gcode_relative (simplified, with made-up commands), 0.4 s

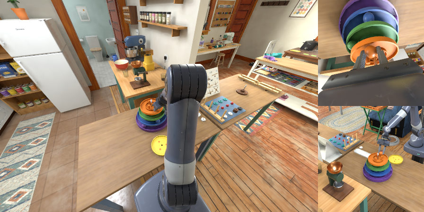R 533 -166 191, 49 7 -87, -14 99 0, 34. Base. Head -30 42. Camera 14 112 749, 64 -37 -67, -49 -87 0

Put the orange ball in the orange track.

G91 G1 X0.2 Y0.3 Z-7.9 A0.0 B0.0 C0.0 S29.5
